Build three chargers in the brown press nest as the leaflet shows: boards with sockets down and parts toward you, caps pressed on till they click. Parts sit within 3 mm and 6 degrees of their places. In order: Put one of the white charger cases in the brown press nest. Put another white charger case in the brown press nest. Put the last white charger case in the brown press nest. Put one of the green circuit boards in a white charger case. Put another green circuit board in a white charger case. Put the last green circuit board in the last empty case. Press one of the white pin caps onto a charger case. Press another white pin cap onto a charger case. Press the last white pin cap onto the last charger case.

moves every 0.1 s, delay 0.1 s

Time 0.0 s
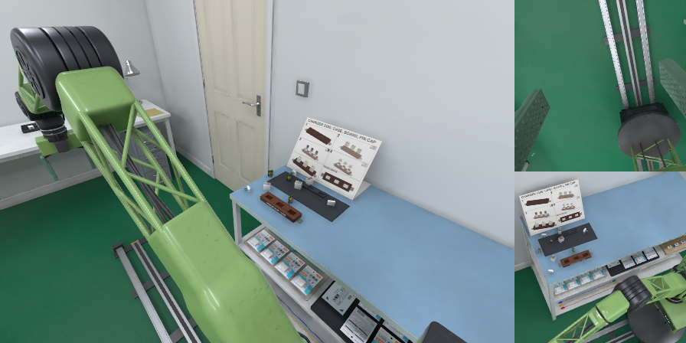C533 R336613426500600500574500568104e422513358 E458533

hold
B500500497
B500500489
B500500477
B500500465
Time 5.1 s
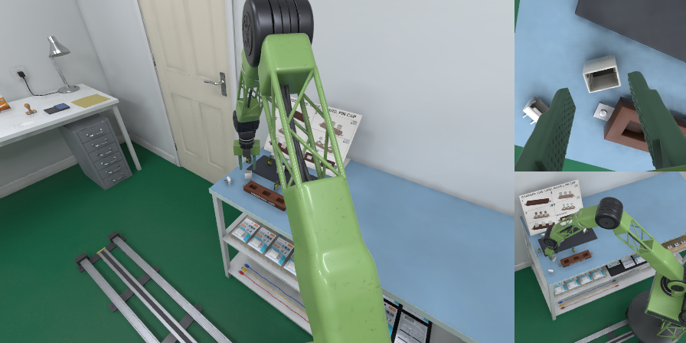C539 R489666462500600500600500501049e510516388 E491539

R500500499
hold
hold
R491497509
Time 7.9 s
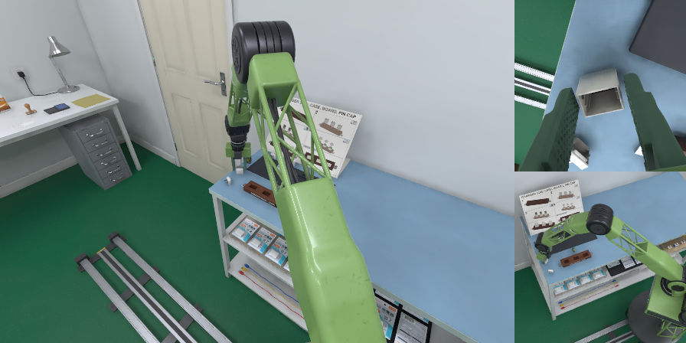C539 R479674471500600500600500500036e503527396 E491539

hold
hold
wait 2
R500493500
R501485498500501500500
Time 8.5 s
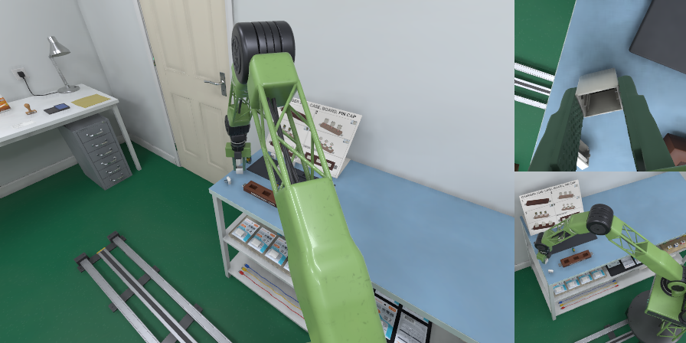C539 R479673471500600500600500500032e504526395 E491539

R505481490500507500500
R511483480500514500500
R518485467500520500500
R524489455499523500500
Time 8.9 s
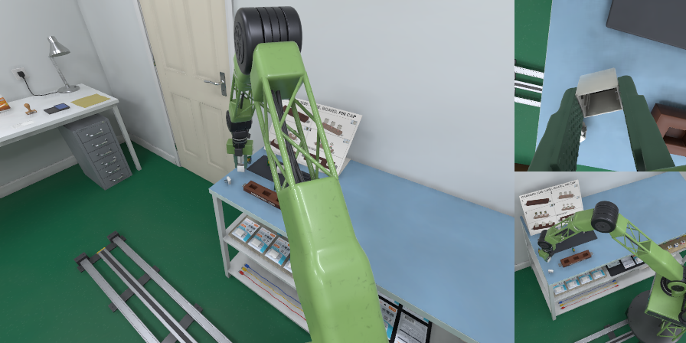C539 R483666465500600501599500485032e506520390 E491539

R526495451499525500500
R525501452499524500500
R519506463499520500500
R513509476499516500500
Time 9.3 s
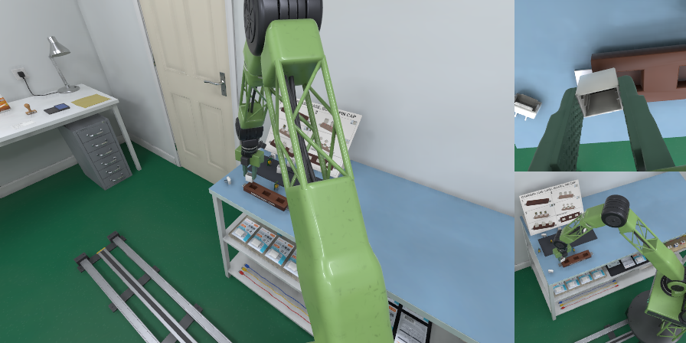C539 R494665445499600500587501451032e512508381 E491539

R506508490499509499500
R502505497
R500502500500500500500
hold
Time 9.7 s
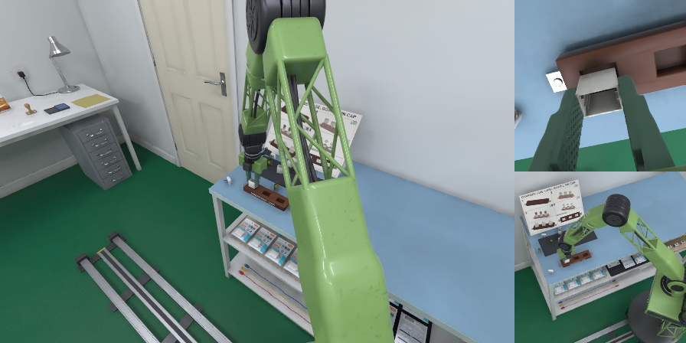C539 R496668440500600499581499441032e513507380 E491539

hold
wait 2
R501501500
R501502501
R501504501
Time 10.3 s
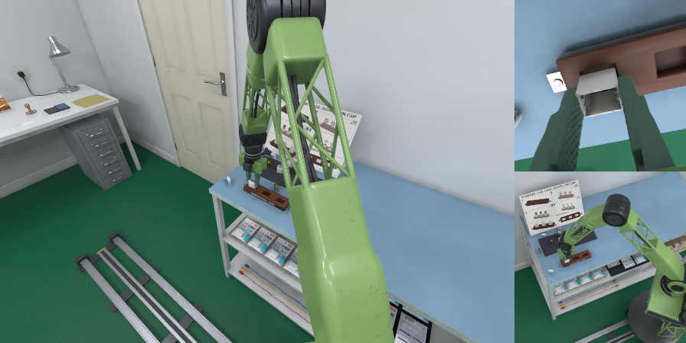C539 R496668440500600500581500441032e513508381 E491539

R500505500
R500505500
R500506500
R500506500
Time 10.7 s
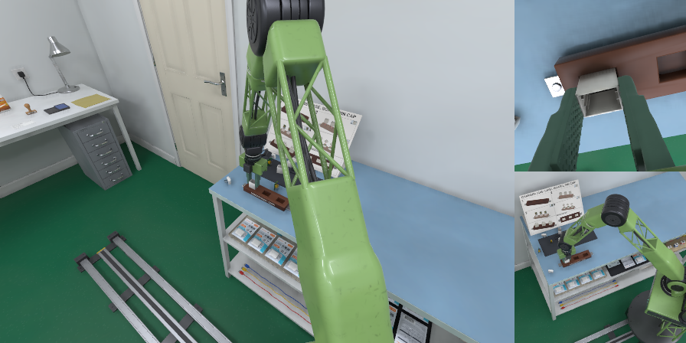C539 R496670440500600500581500441032e513509382 E491539

R500506500
R500504500
hold
R500500500
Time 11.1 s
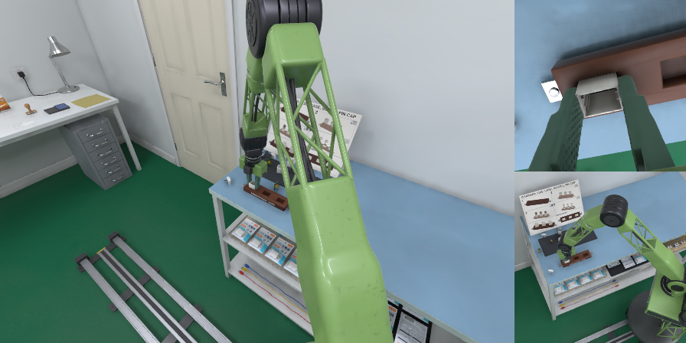C539 R496672440500600500581500441032e512510383 E491539

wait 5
R500500500500500500515
hold
hold
hold
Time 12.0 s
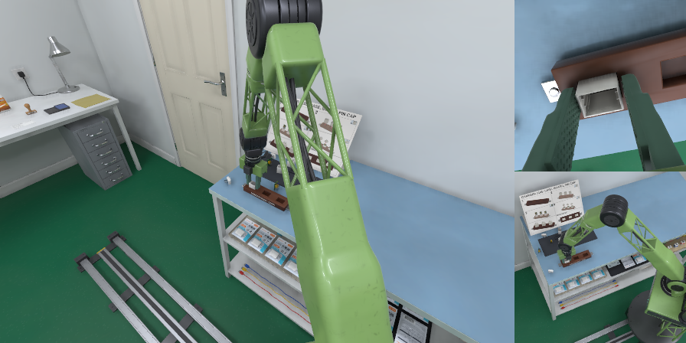C539 R496672440500600500581500441047e512510383 E491539

hold
hold
R500489500
R501478501
R509477507500497500500
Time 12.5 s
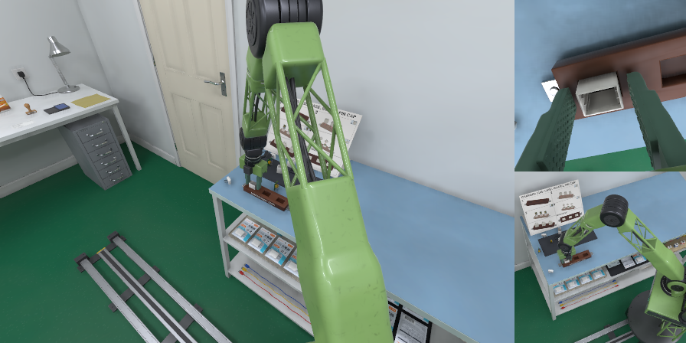C539 R496669440500600500581500441047e513507380 E491539

R517485516500493500503
R527490525500491500503
R534493532501490500500
R538497535500490500500
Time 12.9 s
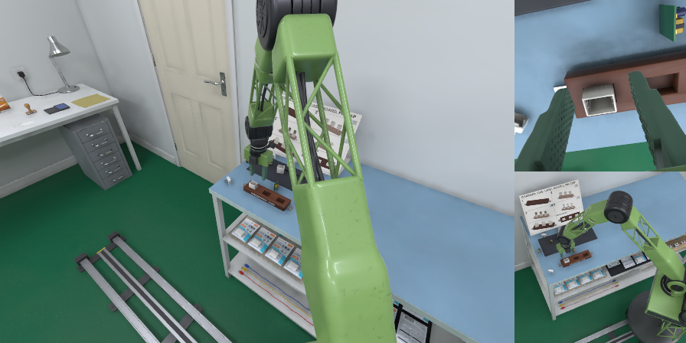C539 R505662449500600500587500450050e522507382 E491539

R538499535500491499500
R538502535501490499500
R536505534501490500500
R528507526501492500500
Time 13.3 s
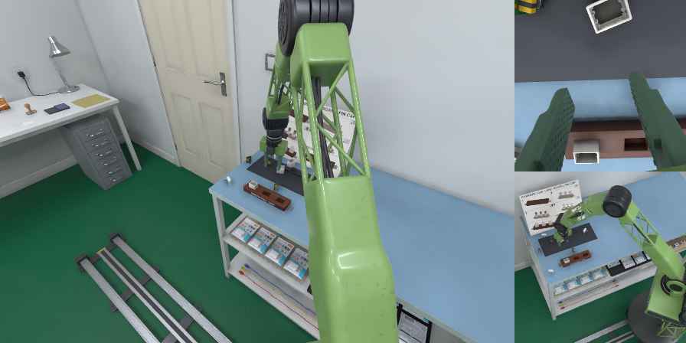C539 R520662463500600500593500462050e529511388 E491539

R518508516501494500500
R508506508501496500500
hold
R500500500500500499500
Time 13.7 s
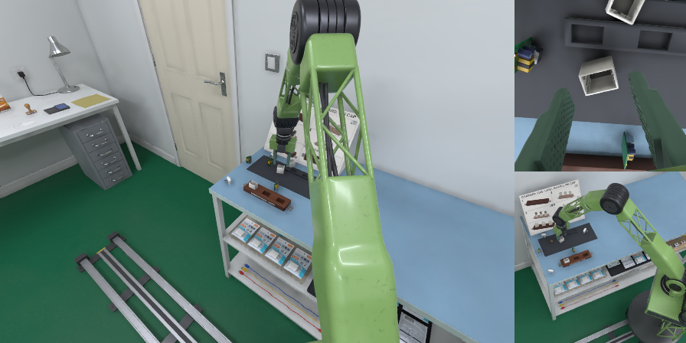C539 R529665471500600501596501472050e535516393 E491539

hold
hold
R499506499
R498511500
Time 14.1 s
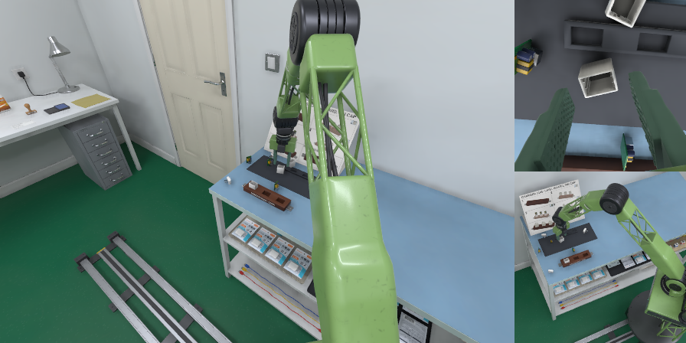C539 R529665471500600501596500472050e535516393 E491539

R498514500499500501500
R499513500
R500511500500500500500
R500507500
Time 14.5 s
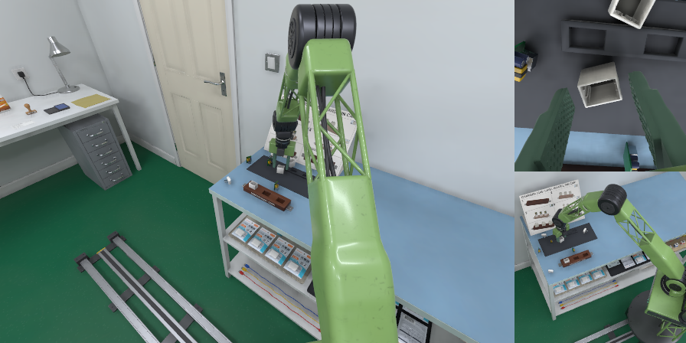C539 R528671471500600500596500472050e534520396 E491539

R500504500
hold
hold
R500500500500500500475
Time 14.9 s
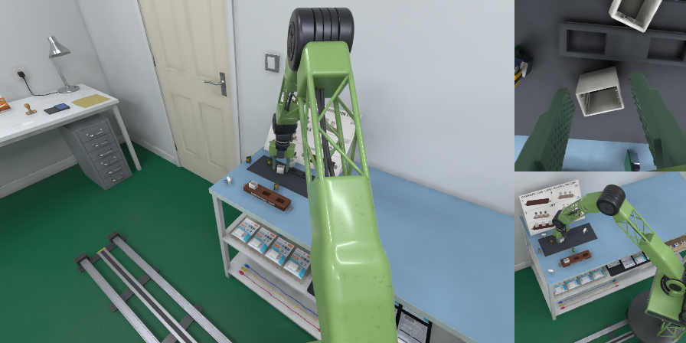C539 R528673471500600500596500472050e534521397 E491539

hold
hold
hold
hold
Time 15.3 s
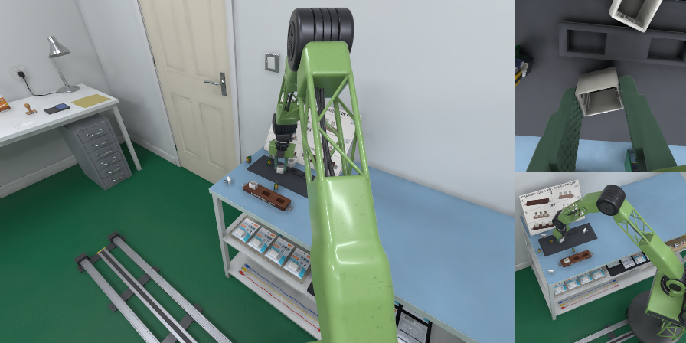C539 R528673471500600500596500472033e534521397 E491539

hold
hold
R500500500500500500490
hold
hold
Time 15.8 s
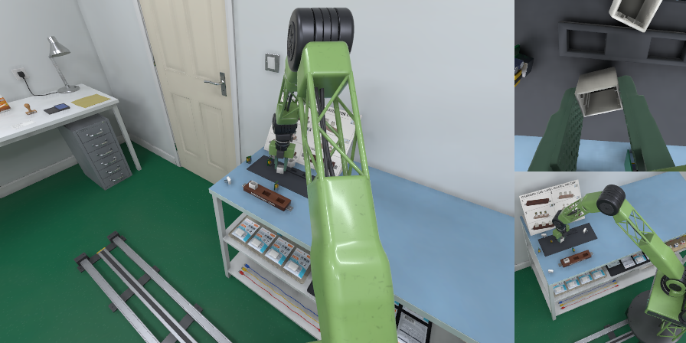C539 R528673471500600500596500472032e534521397 E491539

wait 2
R500493500
R500485499
R497477493500502500500
R493474484500506500500
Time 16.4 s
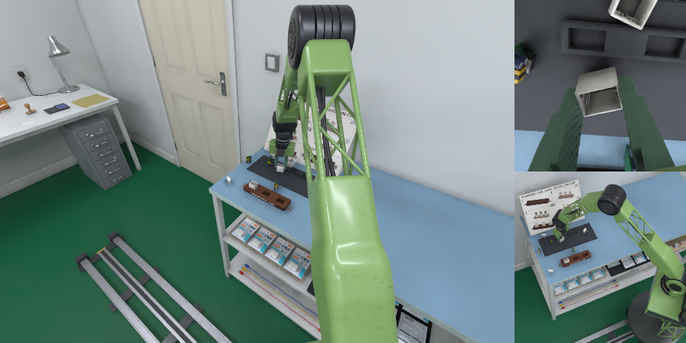C539 R528670471500600500596500472032e534519395 E491539

R486475468500508500500
R480481455500510500500
R476489448499511500500
R476497447499511500500
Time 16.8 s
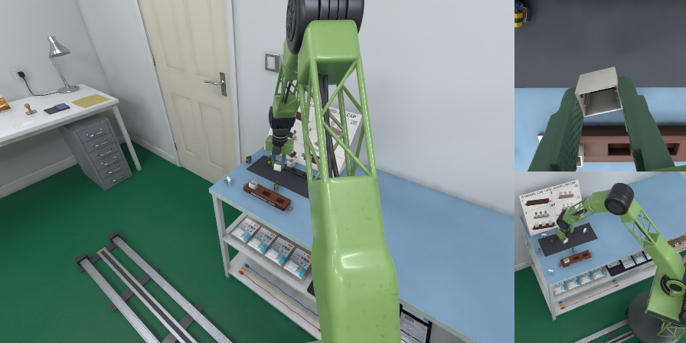C539 R522660458500600501592500461032e531507384 E491539

R477507448499511500500
R479514451499511501500
R485519465499509501500
R492519481500506500500
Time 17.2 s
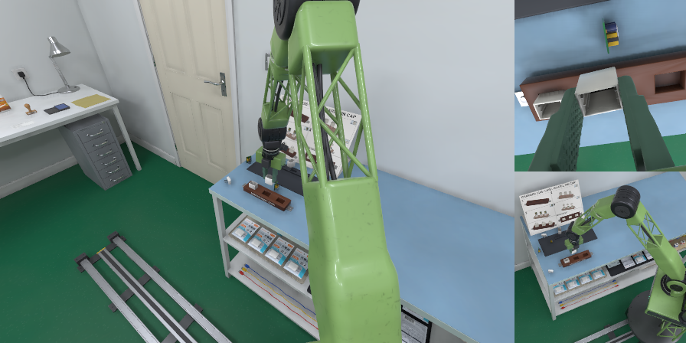C539 R513662435500600500584500446032e524500375 E491539

R496514493
R499507498
R500503500
hold
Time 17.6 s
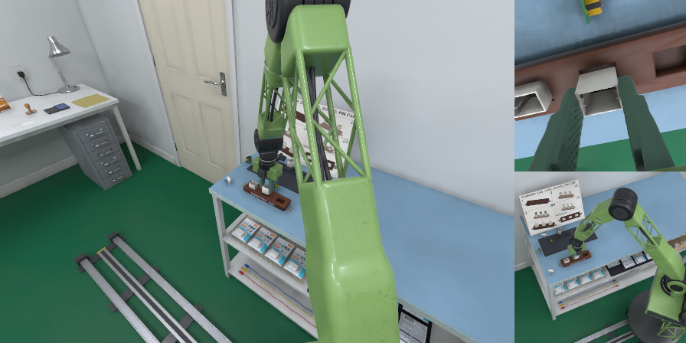C539 R510668430500600500581500441032e522502376 E491539

hold
hold
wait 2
R501502500
R501504500
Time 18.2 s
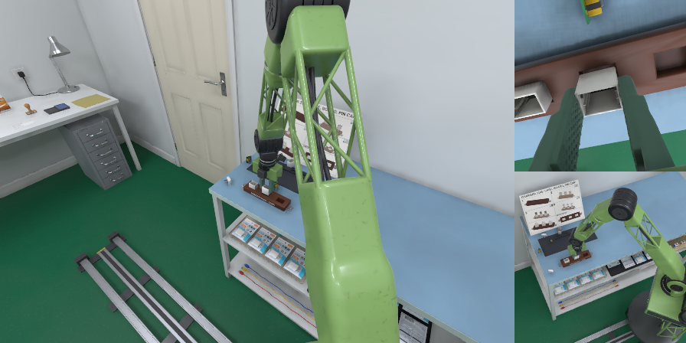C539 R510668430500600500581500441032e522502377 E491539

R500505500
R500505500
R500500500
hold
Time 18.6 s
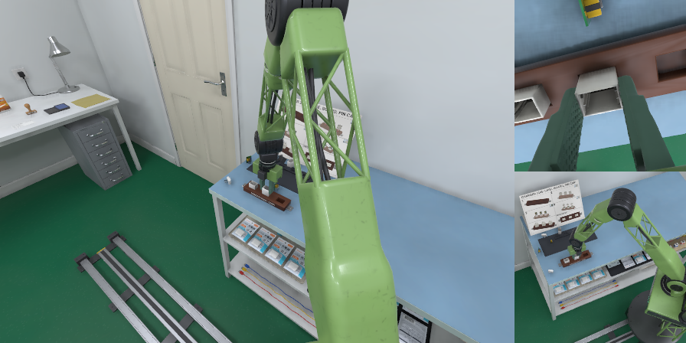C539 R511670430500600500581500441032e521504378 E491539

hold
hold
hold
hold
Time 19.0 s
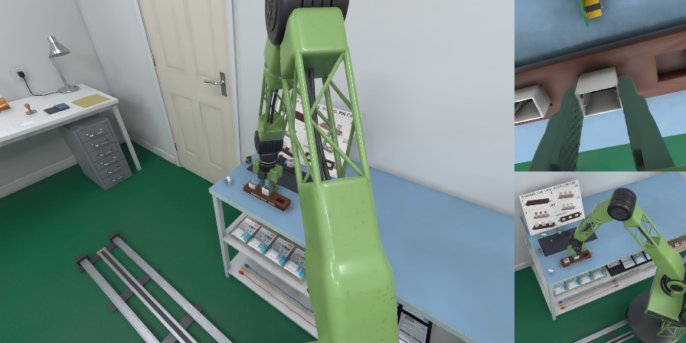C539 R511669430500600500581500441032e521503378 E491539

R500497500499501501500
R500494500
hold
hold
